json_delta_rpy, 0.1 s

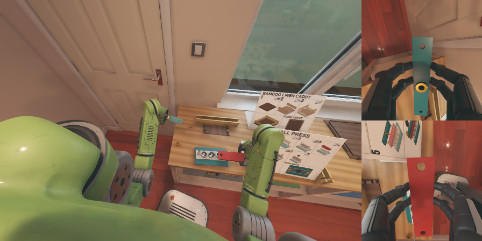R 434 -210 955, 5 -6 -100, -97 -23 -4, 41, tips 18 -28 146, 18 29 146, -18 29 146, -18 -28 146. L 519 319 970, 48 13 -87, 87 3 49, 29, tips 18 23 146, 18 -23 146, -18 -23 146, -18 23 146. Base. Camera 101 27 1604, 55 22 -81, 37 -93 0

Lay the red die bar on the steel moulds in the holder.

{"right": {"position": {"x": -6.9, "y": 19.9, "z": -1.5}, "rotation": {"roll": 0.6, "pitch": 0.4, "yaw": 0.6}, "grip": 0.21}, "left": {"grip": 0.12}}
